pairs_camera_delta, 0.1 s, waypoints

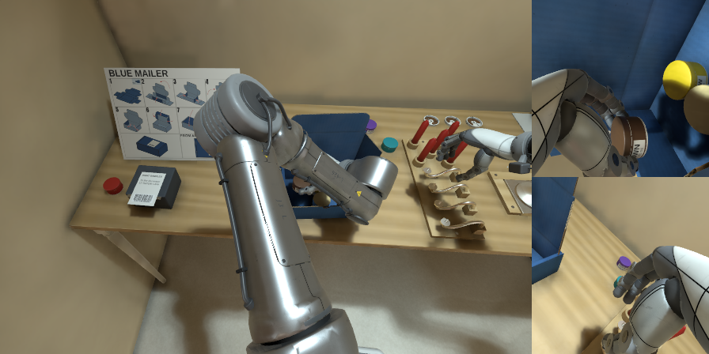R 467 -27 688, -10 54 83, -30 -82 49, 48, tips 13 19 134, 25 83 135, 7 83 135, -12 83 132. L 104 14 781, -67 47 57, 6 81 -59, 45, tips 13 -19 134, 26 -80 136, 7 -80 136, -11 -74 131. Base. Camera 743, -1 -59 -81

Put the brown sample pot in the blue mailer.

R: position x=-1 y=+0 z=+1 rotation rx=+0.1 ry=+0.0 rz=+0.2 grip=-1 thumb thumb_x=+0 thumb_y=+0 thumb_z=+0 index index_x=+0 index_y=+0 index_z=+0 middle middle_x=+0 middle_y=+0 middle_z=+0 ring ring_x=+0 ring_y=+0 ring_z=+0 | L: position x=+0 y=+20 z=+26 rotation rx=+0.1 ry=+0.0 rz=-0.2 grip=-16 thumb thumb_x=-3 thumb_y=-12 thumb_z=-2 index index_x=-2 index_y=+8 index_z=-1 middle middle_x=-1 middle_y=+7 middle_z=-2 | base forward=+0 left=-1 turn_left=+0.1
